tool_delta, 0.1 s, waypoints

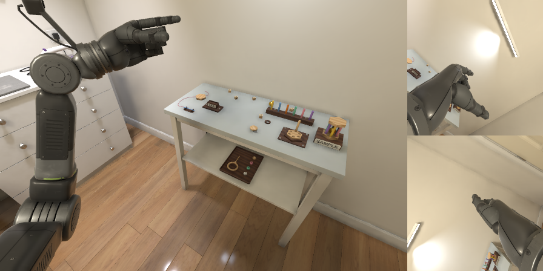R 477 14 -49, 3 -24 97, 100 7 -2, 19, tips 57 97 81, 21 125 114, 4 136 115, -17 135 107, -39 120 89. L -68 66 412, 98 -16 -10, -8 9 -99, 72, tips 15 12 123, 15 -105 124, 6 -43 75, -10 -40 66, -22 -39 60. Base. Head 8 31. Camera 526, -1 64 77, 100 2 0

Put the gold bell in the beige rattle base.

R501500499500500500481t475459505i496426512m502409468r507408477l514426494 L500500500500500500500t500500500i500500501m500500500r500500500l500500500 E497497
